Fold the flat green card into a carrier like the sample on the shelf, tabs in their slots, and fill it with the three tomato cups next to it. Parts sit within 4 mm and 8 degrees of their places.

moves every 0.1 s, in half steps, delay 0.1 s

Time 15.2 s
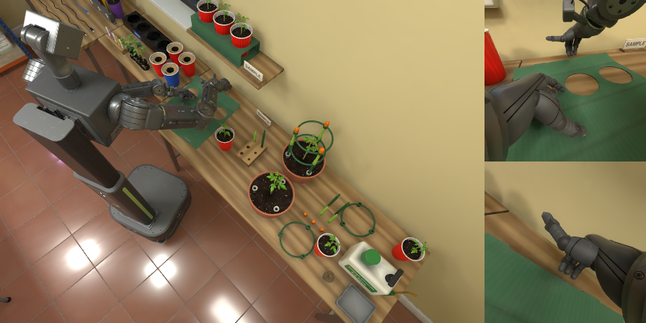C564 R480828528499597524564482575000t587555552i517532594m505534593r492532589l477562591e462761431 L435831503549578461437501423052t516506604i514417605m505464563r492467555l482467550e332781474

R504502500 Li495500500
Lt490495500
Lt489495500i495499499
Lt489495501
Lt489494501
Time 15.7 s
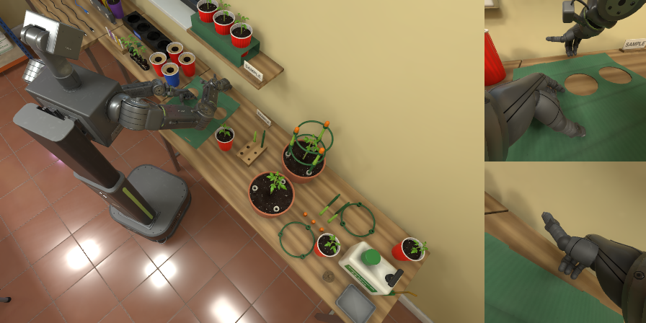C564 R480828528499597524564482575000t587555552i517532594m505534593r492532589l477562591e462761431 L435831503549578461437501423052t515506604i513418606m505464563r492467555l482467550e332781474

Lt488494501i495499499
Lt488494500
R502506500 Lt495494501i499503501m500500499
R502516500 Lt498488501i500510501m500500498r500499499l500500498
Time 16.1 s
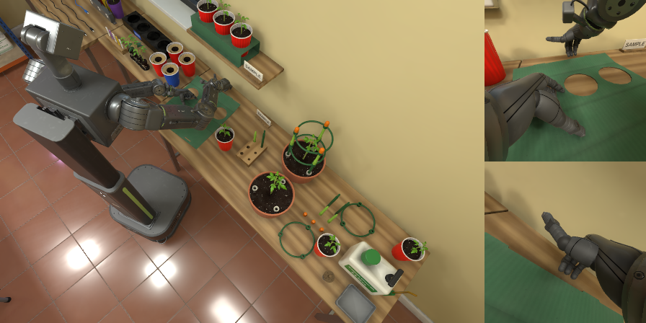C564 R481828528499597524564482575000t587555552i517532594m505534593r492532589l477562591e462761431 L435831503549578461437501422051t514505605i512418606m505464563r492467555l482467550e332781474

R500526498 Lt499479501i501519501m500500497r500500497
R497530494 Lt498470500i500528500m500500497l501500498
R492524487 Lt496475500i499525500m500500497r500500498l501499498
R484510482500502500500 Lt495487500i499518501m500500497r500500498
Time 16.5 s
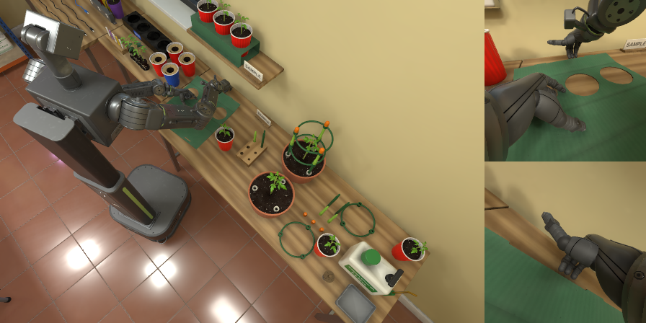C564 R481831528499597523564482575000t587555552i517532594m505534593r492532589l477562591e460762432 L435831503549578462437501422041t519496606i515421606m505464560r492467553l482467548e332781474

R481490477502504498500 Lt494501500i498510500r500500498l500500498
R480476479504508497500 Lt494507500i498505500m500500497r500500498l500500498
R482464480507512493500e517506464 Lt493510500i497502500r500500498
R477458475509514493500i500499498r500500499e517506460 Lt493511500i497500500r500499498l500500498
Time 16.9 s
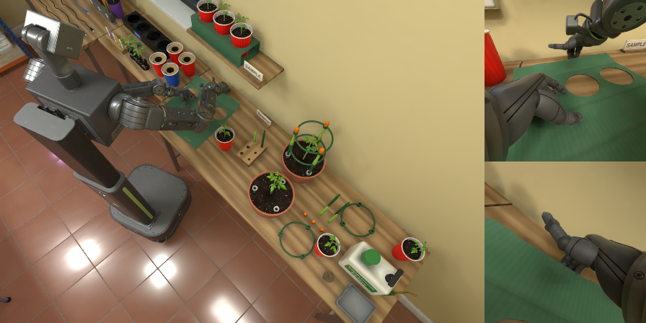C564 R478832525500597524565481574000t587555552i517533595m505534593r491533590l477562591e461764428 L435831503549578462437502422030t520486606i516424607m505464557r492467551l482466546e332781474

R470456466511514491500i499497497m500499498r500498498 Lt493512499i497498499m500499500r500499499l500499499
R459462457511516489500i499495495m500498497r500496496 Lt493512499i497496499m500499501r500499501l500500501
R454472450511518489500i498493494m499496495r500493493 Lt494510499i497495499m500500502
R448486445511520489500i498491493m499495494r500491491 Lt494509499m500500503r500500503l500501502
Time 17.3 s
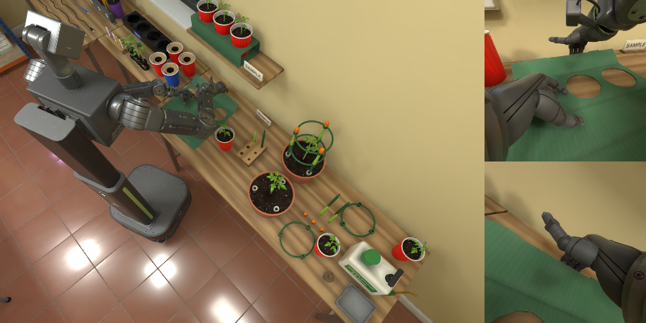C564 R475826521507596529569475567000t587555552i517534595m504535593r491535591l477562591e463765421 L435831503550578462437502422036t518493606i516426607m505463555r492466549l482466545e331781473

R450502447511520489500i500491494m499494495r501490490 Li496492499
R456516452512518487500m500495497r502490491 Lm500500502r500500502l501500502
R464524461509516489500i501497500m501498501r503491494 Lm500500502r500500502
R477520475i501503505m501502504r503494498
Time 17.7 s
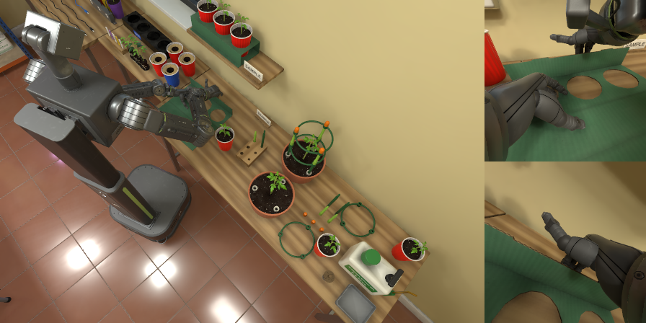C564 R469824513515593534574467558000t587555552i516526589m503530588r492531586l477562591e461770414 L435831503549578462437502422039t519497606i516427607m505463558r492466552l482467547e332781473

R493510493502504498500i500508507m501504504r502496501 Lt494506499l500500501
R512492518498496504500i500506503r500500504 Lm500500501
R530480536495488507500m500502501r498504506e523472523
R544472552493484509500r498508506
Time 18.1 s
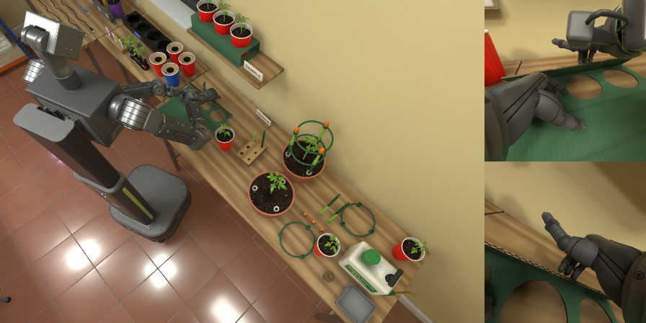C564 R467825511519592535575463556000t587555552i517532595m505532592r493528588l477562591e460771412 L435831502549578462437502422040t519497606i516427607m505463560r492466554l482467548e332781473

R548466554493484509500r498509504 Lr500500501
R542456550493484507500r498508500 L498520498497500506500
R530456538495488505500r500501497 Li496492498m500500501
R517468522r501496496
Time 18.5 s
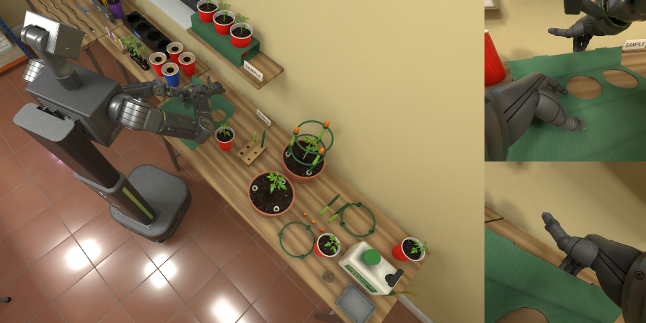C564 R473820518512594533571469563000t587555552i517532594m505533592r490538593l477562591e464766418 L435831503549578462437502422041t519499606i516427607m505463561r492466554l482467549e332781473

Rr501495498
R503494504r501496499
hold
hold
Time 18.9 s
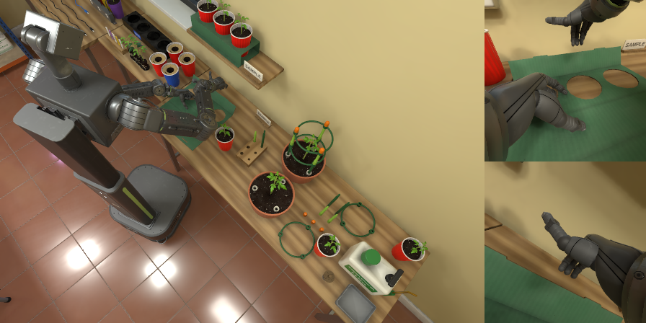C564 R475816521510594532570471566000t587555552i517532594m505533592r491533590l477562591e466763419 L435831503549578462437501422042t518499606i516427607m505463561r492466554l482467549e332781473

hold
hold
hold
R500502502
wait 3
R511520505496496503500
R521536511491494509500
R518548504489496509500
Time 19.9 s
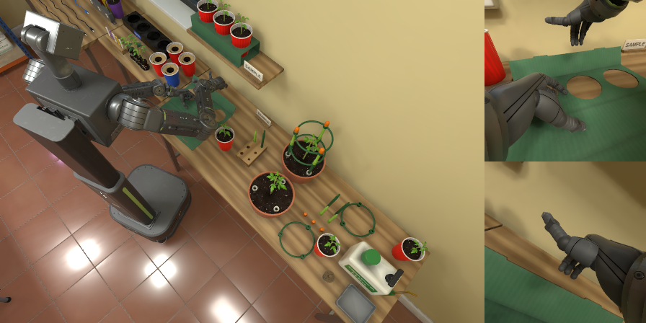C564 R476817522509594532570471566000t587555552i517532594m505533592r492532589l477562591e465763420 L435831503549578462437501422042t518499606i516427607m505463561r492466554l482467549e332781473

R505546493493500507500
R485534476498508502500
R468518462504514497500
R459504455507518493500e491524461
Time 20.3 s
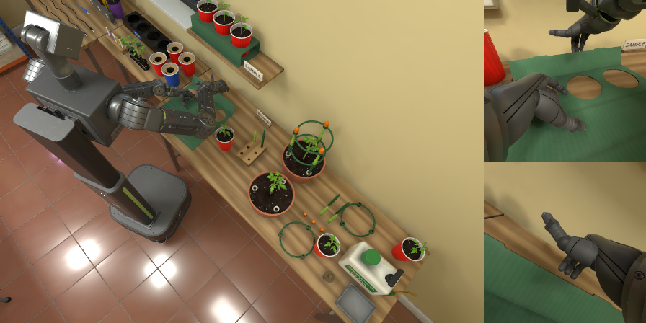C564 R477824521505596528570477567000t587555552i517532594m505533592r492532589l477562591e464764421 L435831503549578462437501422042t518500606i517427607m505463561r492466554l482467549e332781473

R456496450509518489500e491522459
R456498450509518489500e489524462
R456506450510518487500r500499498e480528465
R459518455509518489500r500497496e475530473
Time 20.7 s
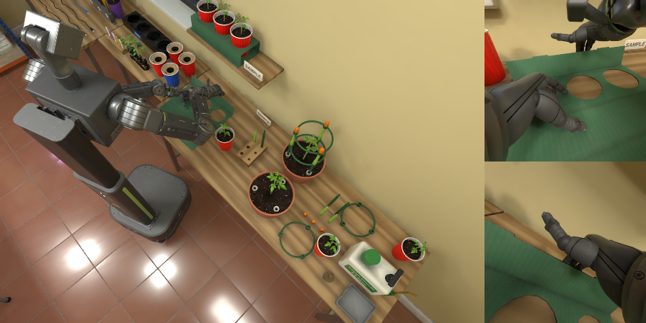C564 R471824514512594531575471560000t587555552i517532594m505533592r491534591l477562591e463768415 L435831503549578462437501422042t518500606i517427607m505463561r492466554l482467549e332781473

R464526461509516489500m500500499r500495495
R475524473507512493500r500492493
R488516486m500499498r500489492
R504500502500500502500r501490492
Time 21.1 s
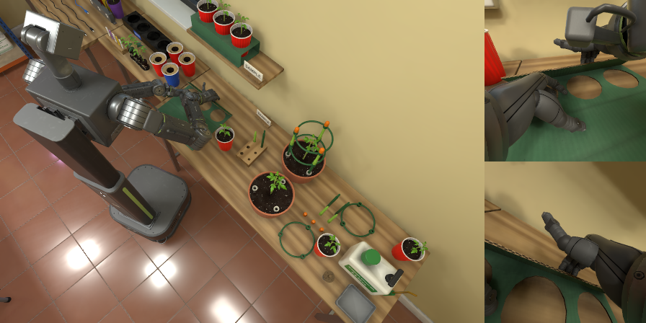C564 R466826508521592534577463552000t587555552i517532594m505534592r491536591l477562591e459772411 L435831503549578462437501422042t518500606i517427607m505463561r492466554l482467549e332781473

R518486516497494506500m499500500r502490492
R531478530495490507500m500500501r503490492
R538476539493486507500r503492493
R539472543493486507500r502495497
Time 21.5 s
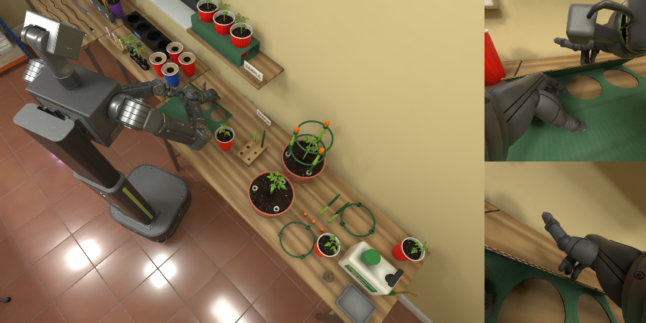C564 R468825509519592534577465553000t587555552i517532594m504534591r492530587l477562591e460771412 L435831503549578462437501422042t518500606i516427607m505463561r492466554l482467549e332781473

R537468543493486507500r500500501
R532464536495488505500r498507505
R525464527497490506500r498510506
R518472518r498510505
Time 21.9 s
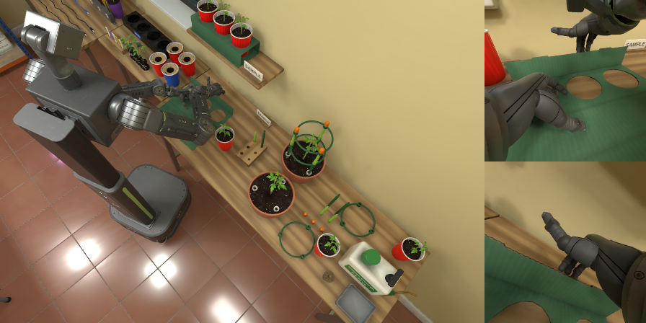C564 R473820516513594532574469560000t587555552i517532594m505533592r493529587l477562591e463767416 L435831503549578462437501422042t518500606i517427607m505463561r492466554l482467549e332781473

Rr499504502
Rr500498499
hold
Rr500497498
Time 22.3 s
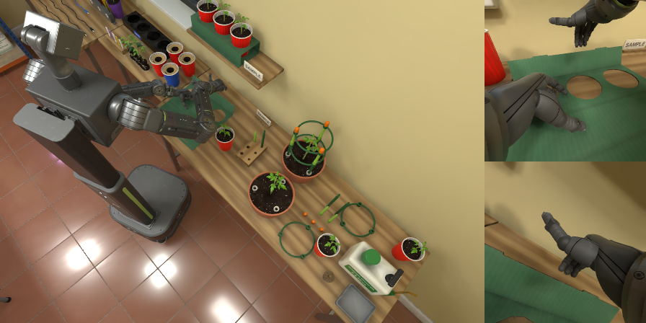C564 R475817518511594531573471562000t587555552i517532594m505533592r491536591l477562591e465765417 L435831503549578462437501422042t518500606i517427607m505463561r492466554l482467549e332781473

R500500500
R500498500498498500500t498495509i500515508m499515510r499514508l500501500 L496516498i497492499l500501501
R497490494496494498500t489489524i500522510m499524513r498528513 L496506500498504504500t494504499i497491499
R495478489492488497500t476460540i501525509m499525511 L494492501498508504500t494505499i497490499m500500501
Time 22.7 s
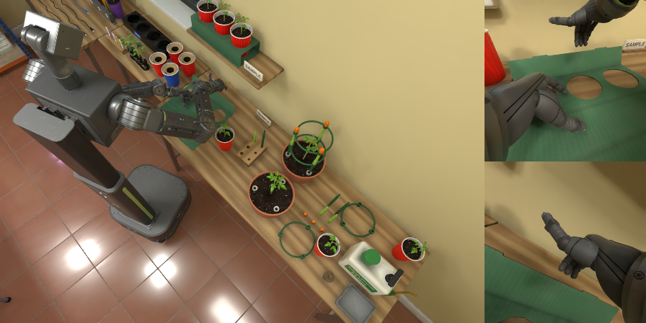C564 R475816518511594531573471562000t587554554i516535596m504536594r491536591l477562591e465765417 L435831503549578462437501422042t518500606i517426607m505463561r492466554l482467549e332781473

R492466485491484495500t454456541e530472486 L488478501498510504500t495505499i497490499r500501501l500500501
R490460481489480495500t434467527 L480466500t495504499i497494498
R488460480489482495500t448485511 L470458494500506502500i498498499
R488466480491484495500 L463464493t499501500i499500500
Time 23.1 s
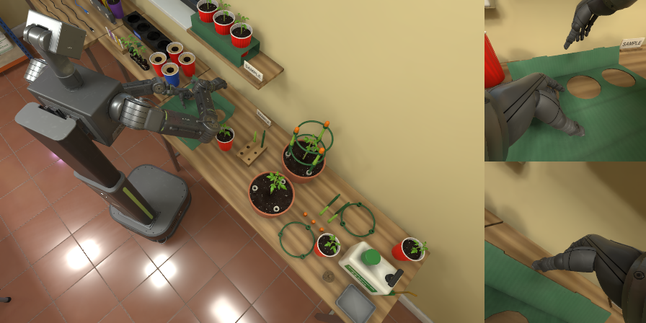C564 R475813516511595528567472569038t541510603i517559605m503560605r489561602l477563591e469761415 L434829503546579459434499425053t513505605i514416605m505463562r492466555l482467550e330781475

Rt491501499 L471474492
Rt498507500
Rt499509500m500499500
Rt501519497i500491498m500495498
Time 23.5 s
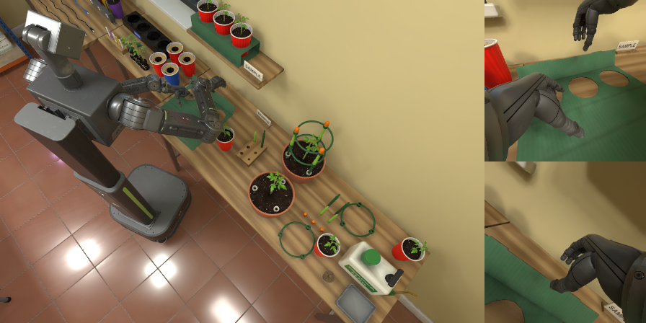C564 R473808514511596525562474574039t513509605i517560605m503561605r489561602l477563591e472758413 L430824502545579458433499426054t512506604i513416605m505463562r492467555l482467550e325781476

Rt500503500i500501500m501500500
Rt500504499i501500500m501500500
Rt500497501i500505501m500503501
L498500500
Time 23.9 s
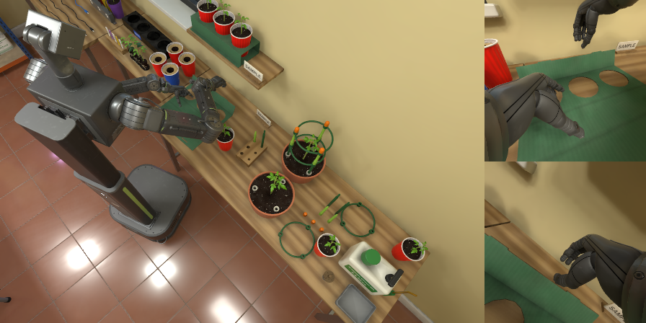C564 R474809514511596525562474574027t513519604i518558605m504559605r489561602l477563591e472758413 L430824502545579458433499426054t512506605i513416605m505463562r492467555l482467550e324781476

R496496498
hold
hold
hold
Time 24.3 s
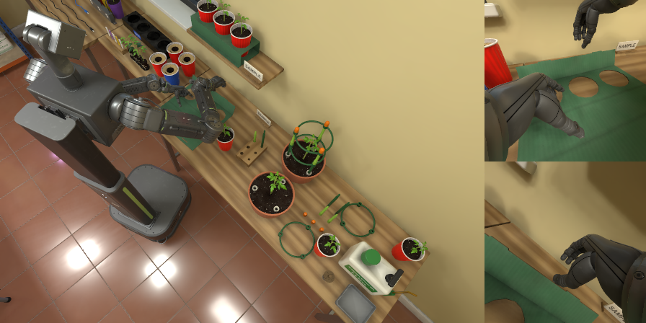C564 R473808514511596525562474574030t513518604i517560605m503561605r489561602l477563591e472758413 L430824502545579458433499426054t512506605i513416605m505463562r492467555l482467550e324781476

hold
R489498505498498500500 L477498493500504498500t500495500i500504500
R482498512498496500500 L455498488499506496500t500489500i500510500
R473500519496494498500 L428498481497510496500t500489500i500510500
R467500522496494498500 L410498477495514493500t500490500i500510500
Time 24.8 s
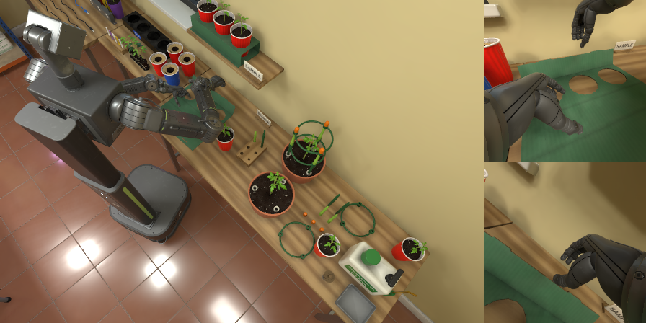C564 R472808515511596524561475575030t513518604i517560605m503561605r489561602l477563591e472758413 L426824501545578457432499427042t512498605i513423606m505463562r492467555l482467550e322782476

R463500526494494497500 L400498474493516493500t500494500i500505500
R460500529494492497500 L395498473493516493500t501490500i501510500m500500499r500500499l500500499
R458502531494492497500 L393498471493516493500t500501500i500500499m500501500r500499500l501500500
R458504531494490497500 L395498471493516493500t500499500i500503500
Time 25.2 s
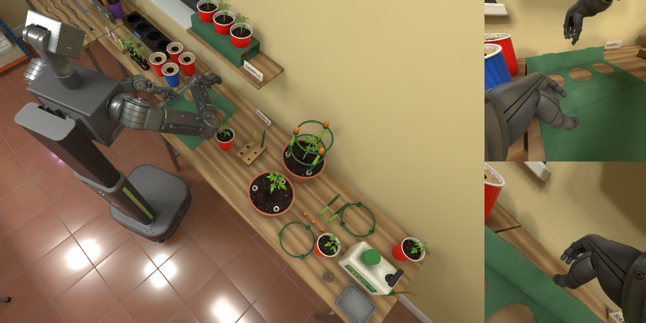C564 R467809519511597522558476578030t513518604i517560605m503561605r489561602l477563591e470759418 L411824497544576451426500433027t513488605i513433606m505463562r492467555l482467550e307781476

R460506531496492498500 L405506472493516493500t500493499i500510499
R464512528496492498500 L417516474495512495500t501476495i502525494m500500498r500500498l500500498
R469516524496494498500 L438528478496508498500t500499500i500499500m500499500r499500500l499500500
R473518519496494500500 L460536481
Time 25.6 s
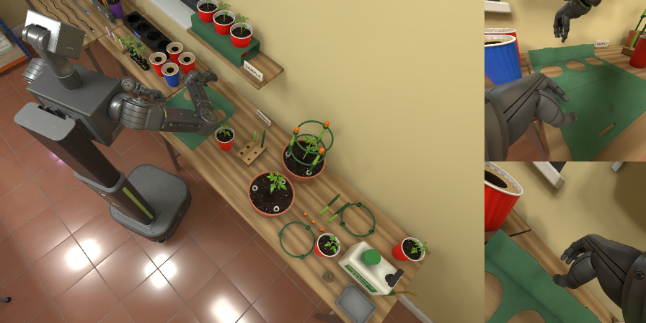C564 R461810524512597520554477581030t513518604i517560605m503561605r489561602l477563591e466761423 L396825493543573446421500438007t513476603i514449603m505464561r492466554l482467549e292778476

R480518516e485502524 L480536485r500500501l500500501
R484520512 L491532489
R487518508498498500500 L497528492
R489516507 L499524494
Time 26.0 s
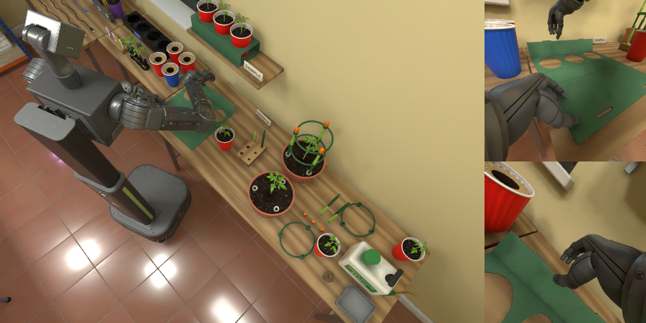C564 R458813526511598518552479583030t513518604i517560605m503561605r489561602l477563591e464762427 L393830491542572445421500439025t514487605i513435605m505463562r492466555l482467550e289777475

hold
R498506502 Li498499500
Lt495501500i498499500
Lt494501500i497499500
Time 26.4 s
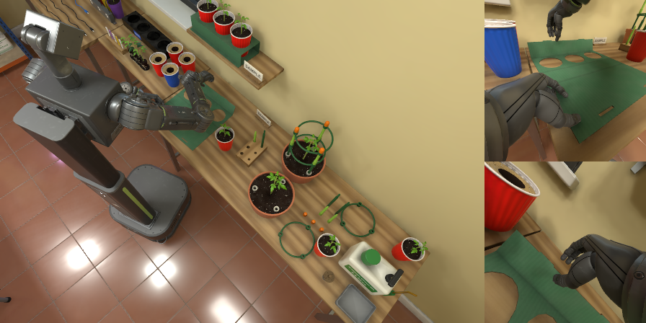C564 R456815527511598518552479583030t513518604i517560605m503561605r489561602l477563591e462762429 L392831491543572445421501439025t517486605i515435605m505463562r492466555l482467550e290777475

L501518492t493501499i496499500
Lt492501499
Lt491501499
Lt491500500
R502500500 Lt490500500i496498501
R504500500 Lt489500500i495498501
hold
L499520492500502504500t488499499i494497500
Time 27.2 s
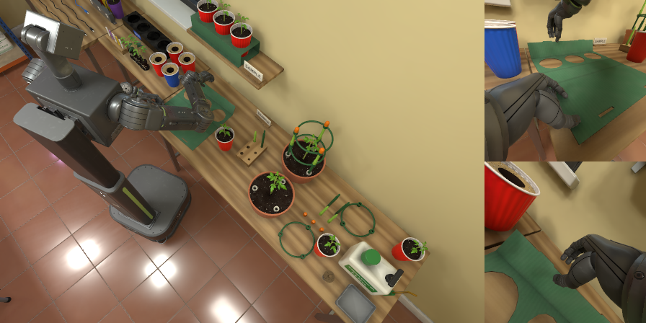C564 R456815527511598518552479583030t513518604i517560605m503561605r489561602l477563591e462762429 L393831491544572445421502439025t516488604i514436605m505463562r492466555l482467550e290778475

hold
Lt488499499
Lt488499499i495496500
hold
R498508498t500505500i500495500m500495500r500495500l500494500 Lt487499499
R493524493
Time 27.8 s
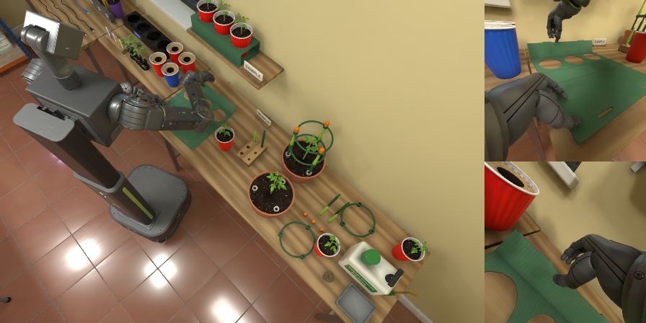C564 R457815527511598518552479583030t513518604i517560605m503561605r489561602l477563591e462762429 L393830491544571445421502439025t515487604i513435606m505463562r492466555l482467550e290778475

R491536491t500505500i500495500m500495500r500495500
R493542493500498502500t500504500i500495500m500495500r500495500l500495500 Lt486499499
R495534495t500504500i500495500m500495500r500495500l500495500 Li496495499
R497520496t500504500i500495500m500495500r500494500 Lt486499498
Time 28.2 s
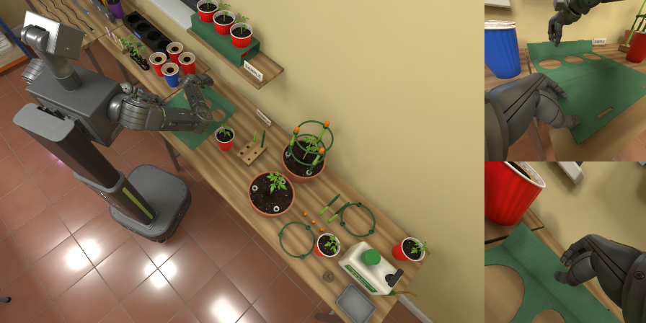C564 R456820526511598518551479583017t513524605i517553605m503554605r489554602l477555591e461764428 L393830491544571445421502439025t514487605i512435606m505463562r492466555l482467550e290778475

R495508493500500500500t500504500i500495500m500495500r500494500l500496500 Lt485499498
R491502491t500504500m500495500r500494500l500496500
R489500489t499505500i500499500m500495500r500494500l500496500
R489502489t499505500i500500499m500495500r500495500l500496500 Lt484500498
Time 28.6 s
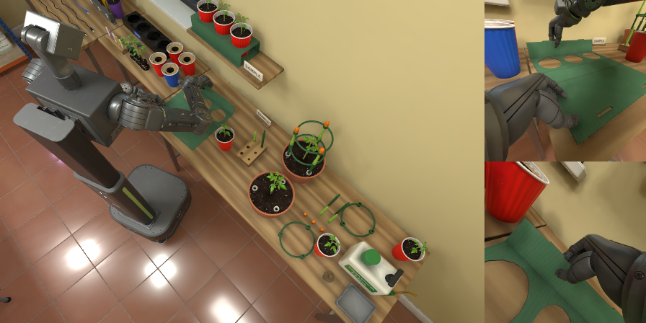C564 R455822525511598518551479583008t513529605i517550606m503548606r489547603l477550591e460765427 L393830491543571445420501440025t514487604i512434605m505463562r492466555l482467550e290777475

R493500491t500505500m500498500l500496500
Rt500505500m500500499r501499499l500495500 Li496496501
R495490493502500498500t500502499i500498500m500498499r501497499 Lt483500498
R491470489504498497500t501508497i500494499m500495498l501499500
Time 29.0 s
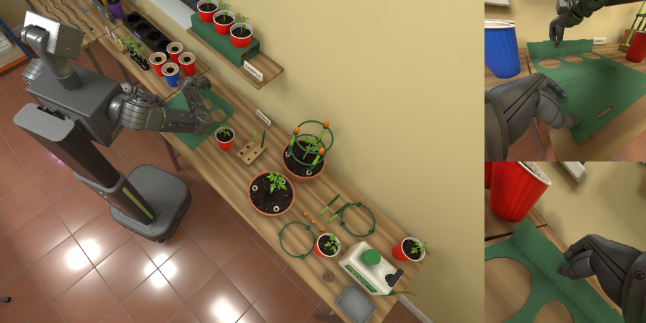C564 R454821523511598518551479583002t513534605i517550605m503547606r489545603l476546592e460765426 L393830491543571445420501439025t514487604i512435605m505463562r492466555l482467550e290777475

R484446482509498495500t502514493i500491497m500493497r500497499l501499500e523488479
R479426475511498493500t502516493i500491497r500496498l501499500 Lt483499498
R468410464515496492500m501493497 Li496494500
R458396450520496488500i499492497
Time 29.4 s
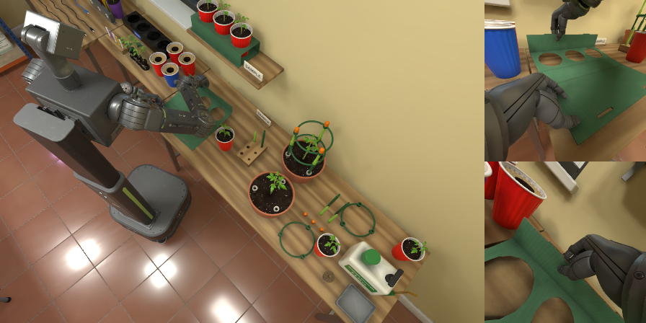C564 R451813521514596522549474583000t513536604i518548605m503545605r489543602l477544592e463764423 L393830491543571445421501439025t514487604i512435605m505463562r492466555l482467550e290777475

R443392437526494485500l500499500 Lt482499498
R433394423532494482500r501498499e519500442
R422404412539494481500e504516434 Lt482499497
R413416403541494479500e478542419 Li496494500
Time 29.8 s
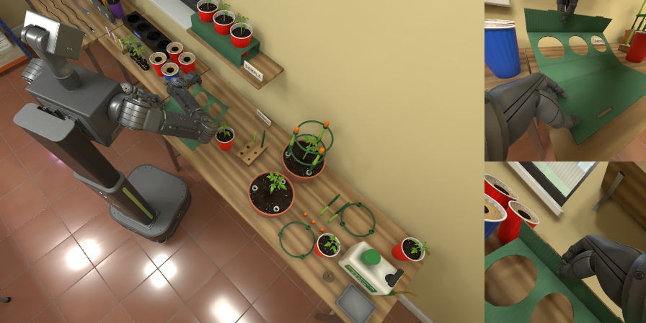C564 R443797511521591536544458580000t513535604i517547605m504545605r489542602l477543592e467763415 L393830491543571445421501439025t514487605i512435606m505463562r492466555l482467550e290777475

R408434396543494479500t501516493r500499500l500499500e450564401 Lt482500497
R403450389545494479500e426574384
R401468387545496479500e407572370
R399486385543496479500e395562358 Lt483500498
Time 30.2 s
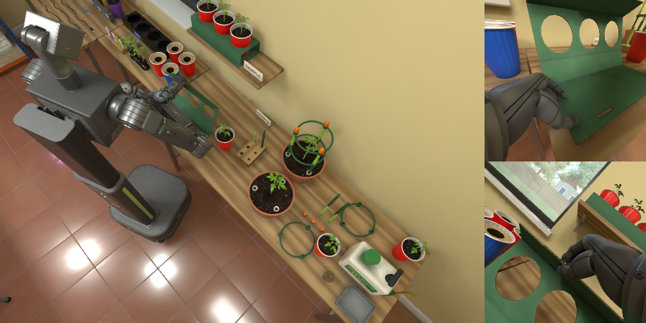C564 R429786495529577557535436568000t513535604i517547605m504545605r489542602l477543592e462771402 L393830491543571445421501439025t513487604i512435605m505463562r492466555l482467550e290777475

R400504383541496479500e389544353 Li496493500
R400524383539494481500e396526362
R401542387536494482500e406508378 Le504500502
R406556394534494484500e416500397
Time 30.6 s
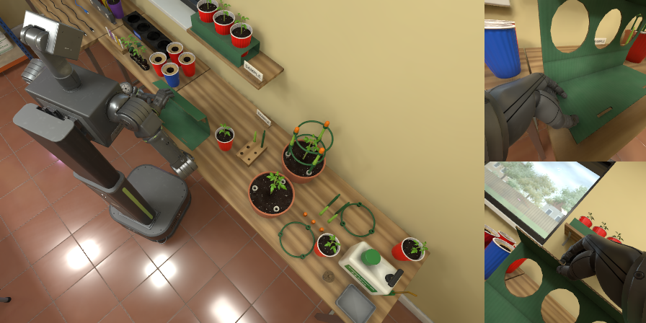C564 R414785478535558573526419552000t514534604i517546604m504545605r489542602l477542592e446779380 L393830491543571445421501439025t513486604i512434606m505463562r492466555l482467550e290777475

R417562407530492486500e423496418 Lt483502498
R433562423524492489500t499517492i500495498e433494437 Li497495499
R452550446515494494500e451496458 Lt484503498
R472534468e471496476 L500522498
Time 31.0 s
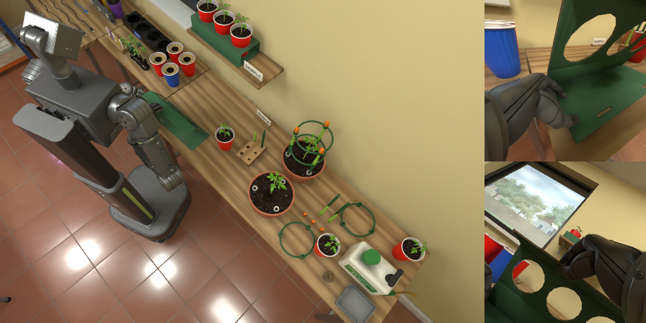C564 R401792464538542582517409539000t514534604i517546604m504545605r489543602l477542592e433779366 L393830490543571445421501439024t514485604i512433605m505463562r492466555l482467550e290777475

Re487498488 Lt484504498
R497510496500498500500 Li497496500
Lt484504499
R500506500i500496499m500495498 Lt484504499
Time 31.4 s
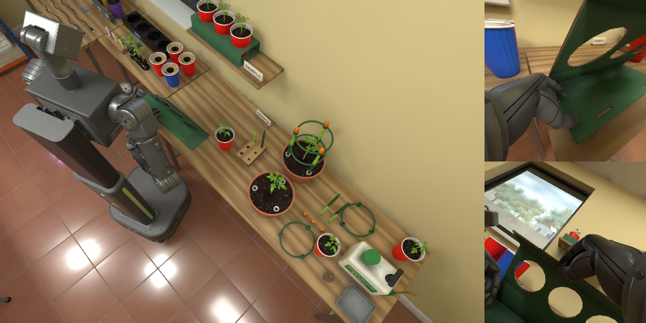C564 R399795462537540584516408536000t513533604i518545604m504544605r489543602l477542592e430779363 L393830491543571445420501439025t514486604i513434605m505463562r492466555l482467550e290777476

Lt484504499
R509498509496498503500
R525480529489500507500 Lt484505498
R546464552481502510500 Li497496500
R565452575474504511500 Lt484506498
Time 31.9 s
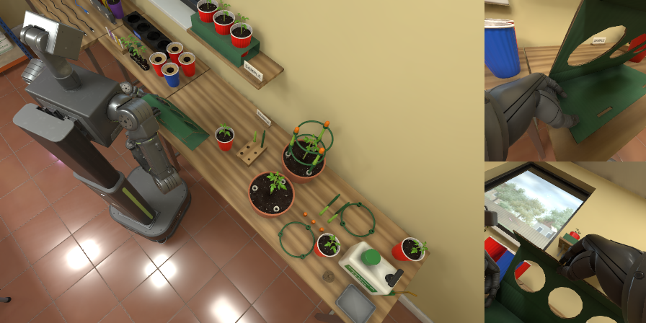C564 R400794463537541583517409538000t513534604i518545605m503545605r489543602l477542592e430779363 L393830491542571444420500440025t514486605i513434605m505463562r492466555l482467550e290777476

R580450590470504514500
R588456600468504516500
R592466606466504518500
R593478608464504518500e519528587 Lt485507499
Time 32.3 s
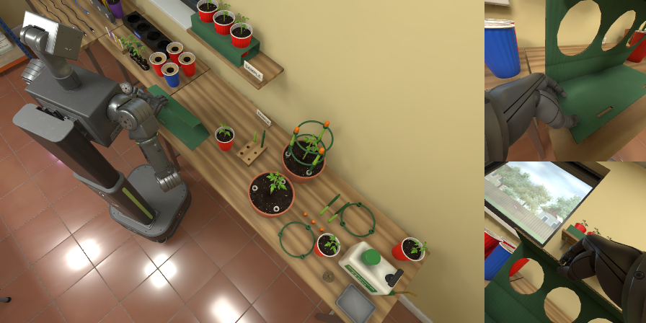C564 R411786475537555575524417550000t513534604i518546605m503545605r489543602l477542592e431780367 L393830491543571445420501439025t514486604i513434605m505463562r492466555l482467550e290777476

R593492608463502520500e533524605
R590506606461502519500e544516614 Li497497501
R579514594463502520500e543508606
R565518579470502516500e537502591 Lt485507498
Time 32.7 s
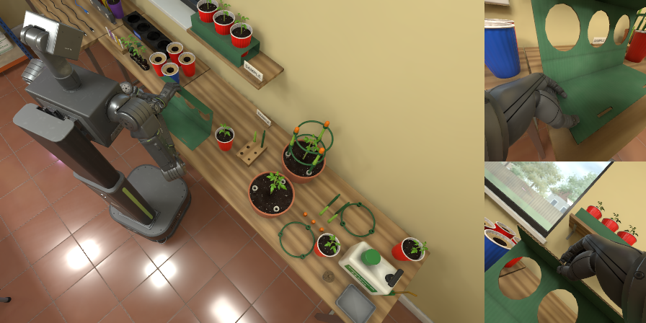C564 R425784491532571562533430564000t513534604i518546605m503545605r489543602l477542592e435784381 L393830491543571444420500440025t514487605i513435605m505463562r492466555l482467550e290777476

R545516556478502511500t499517493i499494497 Li497495500
R528512534
R512506518494500503500
Rt498511496i500496499m500496499r500499500 Li496494500
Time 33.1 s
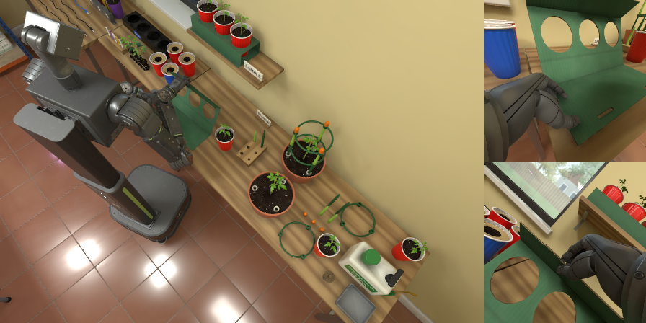C564 R433787500527581552538442572000t513535604i517547604m503545605r489542602l477542592e440784393 L393830491543571445421501439026t514488604i513436606m505463562r492466555l482467550e290777476

R501502504498500502500
Rm501495498 Li497493500
Lt486506499
Rt499512495i500495498r501498499 Li497493499
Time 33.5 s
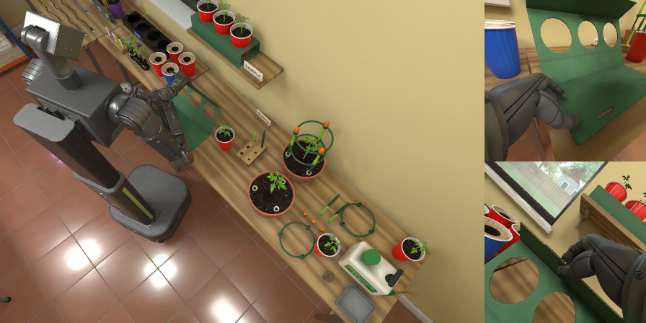C564 R434787501527582551538443573000t512535604i517547605m503545606r489543603l477542592e440784394 L393830491543571445421501439025t514487604i513436606m505463562r492466555l482467550e290777476

R502504502498500502500t499506498i500498499m500498499r500499500
R504508502491500505500t499500500i500501500m499500500r499500500
R506510503487502506500t500499500m499501500r500501500l500501500 Li496493500
R506512503483502508500t500498500i500502500m500502500r500502500l500502500
R506512503481502510500t500498500i500502500m500502500r500503500l500503500
